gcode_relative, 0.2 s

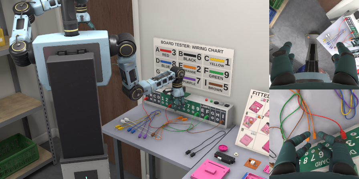R 285 -535 88, 1 0 -100, 97 25 1, 17, tips 19 -17 131, 19 17 131, -19 17 131, -19 -16 131. L 410 -32 530, 0 0 -100, 0 -100 0, 112, tips 19 66 131, 19 -66 131, -19 -66 131, -19 66 131. Base. Camera -1314 -152 936, 91 -8 -40, -11 -99 -5

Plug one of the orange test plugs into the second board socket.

T1 G91 G1 X-0.9 Y-1.1 Z0.0 A0.1 B0.0 C-0.5 S17.2
